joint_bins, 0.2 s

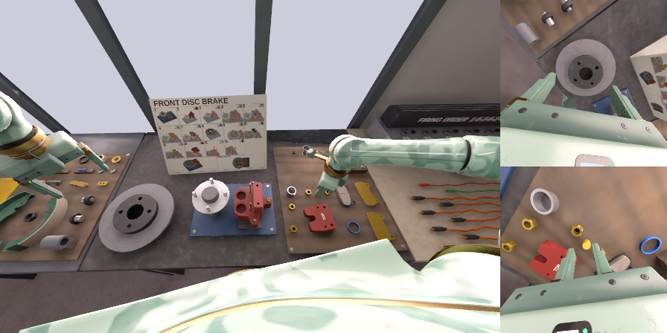R joints 68 69 -97 117 90 -79 28, 348 -325 53, -1 2 -100, 74 -67 -2, 32. L joints 118 66 -122 107 124 -93 100, 431 366 224, -1 0 -100, 57 -82 0, 100. Torso joints 395. Base. Head -12 54. Camera 118 -16 594, 57 -12 -81, -21 -98 0

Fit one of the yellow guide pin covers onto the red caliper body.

127 128 128 126 126 130 123 74 128 128 128 129 128 128 128 232 128 128 128 128 128 128
